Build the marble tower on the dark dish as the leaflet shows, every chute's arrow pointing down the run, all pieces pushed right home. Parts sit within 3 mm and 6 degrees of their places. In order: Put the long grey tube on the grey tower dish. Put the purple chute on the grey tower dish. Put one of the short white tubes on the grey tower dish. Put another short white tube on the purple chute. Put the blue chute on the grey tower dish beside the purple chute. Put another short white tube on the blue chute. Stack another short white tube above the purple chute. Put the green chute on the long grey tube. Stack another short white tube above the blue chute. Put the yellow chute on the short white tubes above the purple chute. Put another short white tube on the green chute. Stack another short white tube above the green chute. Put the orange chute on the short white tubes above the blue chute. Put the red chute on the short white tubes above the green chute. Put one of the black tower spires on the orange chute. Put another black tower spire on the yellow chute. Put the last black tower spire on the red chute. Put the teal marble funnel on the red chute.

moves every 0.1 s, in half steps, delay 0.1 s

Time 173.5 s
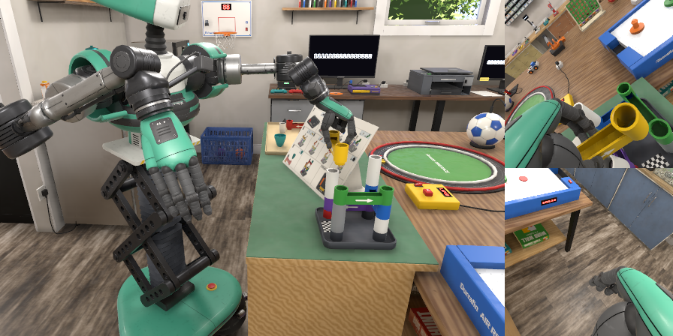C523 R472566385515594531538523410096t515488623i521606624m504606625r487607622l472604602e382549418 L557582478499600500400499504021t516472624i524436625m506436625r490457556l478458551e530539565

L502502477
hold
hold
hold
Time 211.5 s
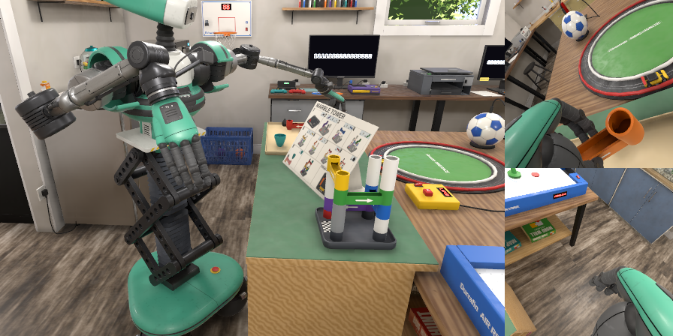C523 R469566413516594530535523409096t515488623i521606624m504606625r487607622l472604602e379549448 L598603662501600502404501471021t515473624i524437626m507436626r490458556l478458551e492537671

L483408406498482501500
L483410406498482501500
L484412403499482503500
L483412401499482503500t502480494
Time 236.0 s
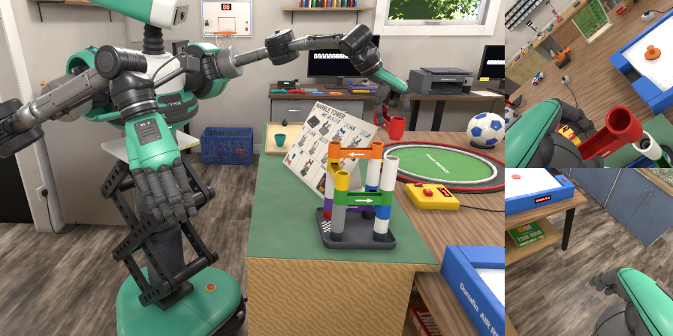C523 R467566383516594530535523409096t515488623i521606624m504606625r487607622l472604602e377549418 L587562472500600499400500504021t516472624i524436625m507436624r490457556l478458551e522520550

L501538502501504502500
L501548502501504502500
L501544502501504502500
L499538503
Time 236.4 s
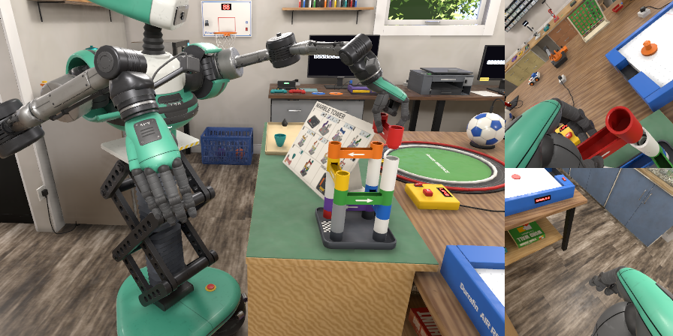C523 R467566383516594531535523409096t515488623i521606624m504606625r487607622l472604602e377549418 L587570472498600500400498506021t516472624i524436625m506436625r490457556l478458551e524524551

L498528501
L500522500
L500518500t502474490
L500512500
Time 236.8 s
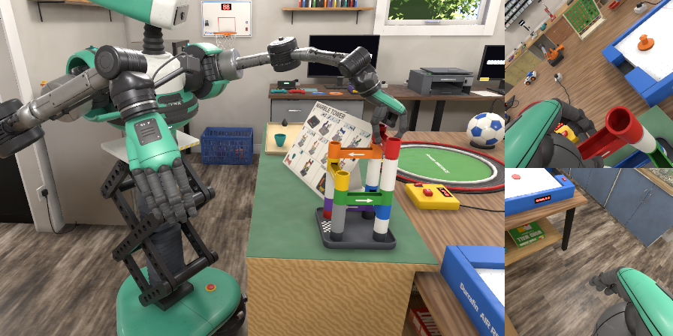C523 R467566383516594530535523409096t515488623i521606624m504606625r487607622l472604602e377549418 L587576472498600501400498507021t516472624i524436625m506436625r490457556l478458551e525526551

L500508500
hold
L498504501
hold
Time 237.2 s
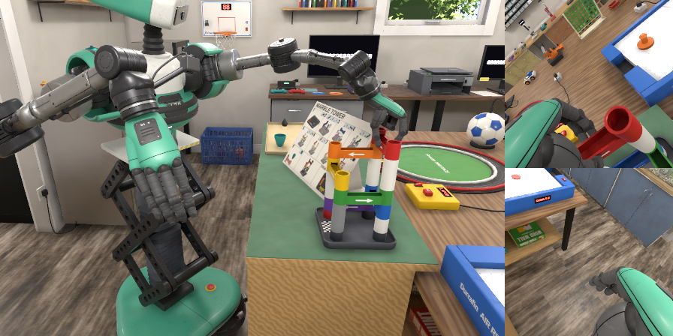C523 R467566383516594530535523409096t515488623i521606624m504606625r487607622l472604602e377549418 L587577472498600500400498507021t516472624i524436625m506436625r490457556l478458551e525527551

hold
Lt500487496i499507498m500506498
L498502501t500499500i500501500m500501500
Lt500501500i500499500m500499500
L500500500t500501500i500498500m500498500
L500498500t500501500i500498500m500498500
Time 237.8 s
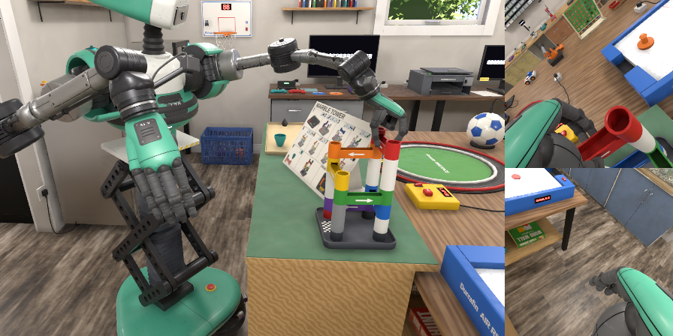C523 R467566383516594531535523409096t515488623i521606624m504606625r487607622l472604602e377549418 L587577472498600500400498507024t516474624i524434625m506435625r490457556l478458551e525527551

L499494503t500502500i500497500m500497500
L500482514500498500500t500508500i500492500m500492500r500502503l501502502
L502470532t499513500i500487500m500487500r500501503l500501503e505478533
L502470565500494500500t499516500i500484500m500483500r500502507l501502506e508474564
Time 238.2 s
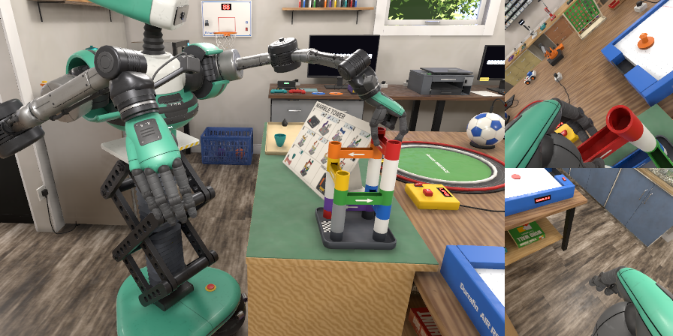C523 R467566383516594531535523409096t515488623i521606624m504606625r487607622l472604602e377549418 L587575474498600501400498506035t516479624i524429625m507429625r490458557l478459552e525524555

L503476596500492500500r500500504l500501504e514476591
L505480617500490500500r500500502
L504484626500488500500i500498500r500500502l500500502
L505488628500488500500
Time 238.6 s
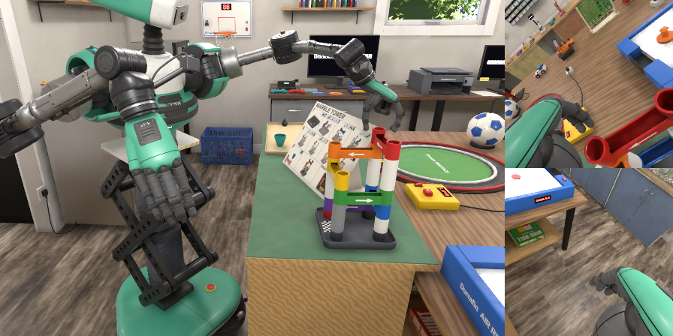C523 R467566383516594531535523409096t515488623i521606624m504606625r487607622l472604602e377549418 L588570495500600500400500499062t515492624i524415625m507414625r490459562l478460557e528521577

L504492629501488502500r500500502
L504494629501488502500r500500502l501500501
L506496630501488502500l501500501e475518600
L505498631501488502500e469520595
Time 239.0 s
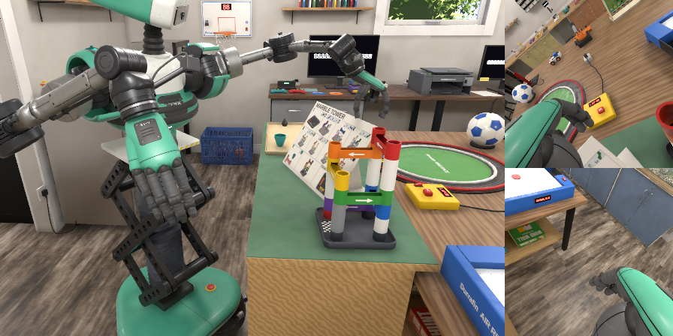C523 R467566383516594531535523409096t515488623i521606624m504606625r487607622l472604602e377549418 L590568523500600500400500490063t515493624i524415626m507414625r490459565l478460558e524525601

L505498631501490502500r500501501
L504500629501490502500l500501501
L505502628501488502500
L505502628500488500500
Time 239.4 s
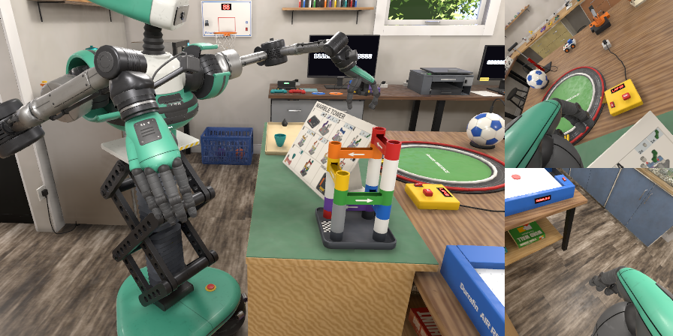C523 R467566383516594531535523409096t515488623i521606624m504606625r487607622l472604602e377549418 L591567552500600500402500482063t515493624i524415626m507414625r490460566l479461559e516533619

L505504628500488500500
L505504628503488501500
L505504628503488501500
L504504626500488500500
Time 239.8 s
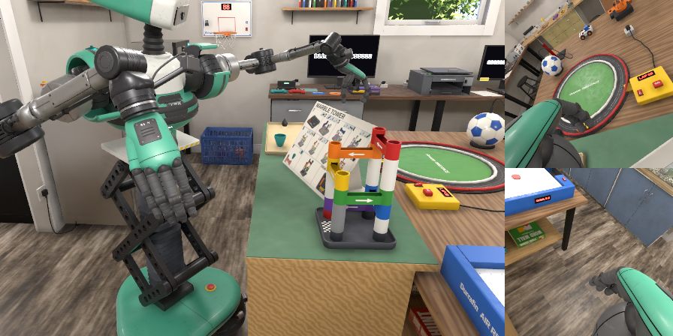C523 R467566383516594531535523409096t515488623i521606624m504606625r487607622l472604602e377549418 L593568581500600500404500473063t515493624i524415626m507414625r490460566l478461560e506543631

L504506626500488500500e458540530
L505506628500488500500e462536525
L504510626502488499500e467532519
L504526622503490501500e468530516
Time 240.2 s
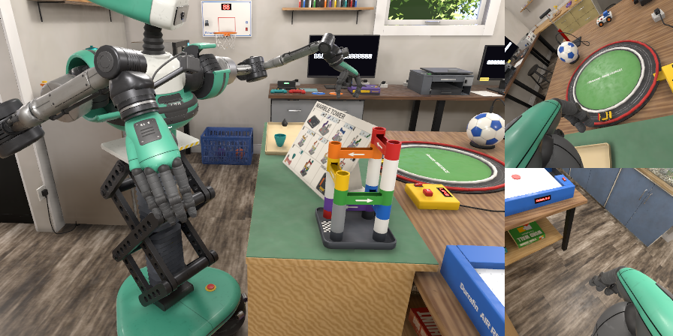C523 R467566383516594531535523409096t515488623i521606624m504606625r487607622l472604602e377549418 L594569609500600500406500465063t515493624i524415626m507414625r490460566l478461560e497550637

L504544615502490499500e467530515
L504564608500490500500
L503576603500490500500
L504580600502490499500
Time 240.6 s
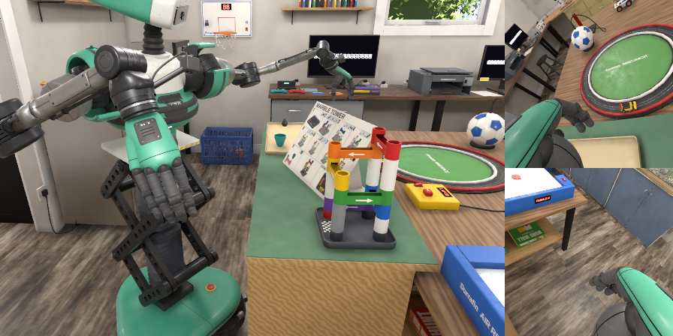C523 R467566383516594531535523409096t515488623i521606624m504606625r487607622l472604602e377549418 L594580634499600500409500458063t515493624i524415626m507414625r490460566l478461560e491556640

L504580598502490499500
L502576594502492499500e491516501
L503574592501492497500
L504564579501492497500
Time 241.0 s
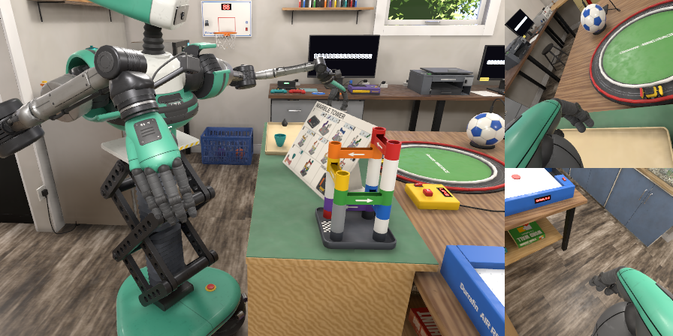C523 R467566383516594531535523409096t515488623i521606624m504606625r487607622l472604602e377550418 L595597656499600501412500452063t515493624i524415626m507414625r490460566l478461560e489558640

L504548560502494499500
L502524532502496499500
L501506509
hold
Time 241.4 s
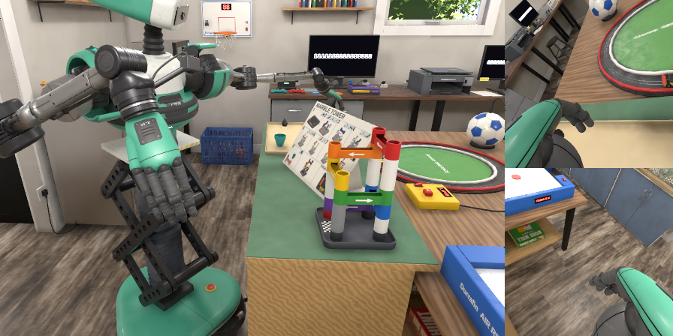C523 R467566383516594530535523409096t515488623i521606624m504606625r487607622l472604602e377549418 L595606667500600501414500448063t515493624i524415626m507414625r490460566l478461560e490558640

hold
hold
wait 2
L502500499
hold
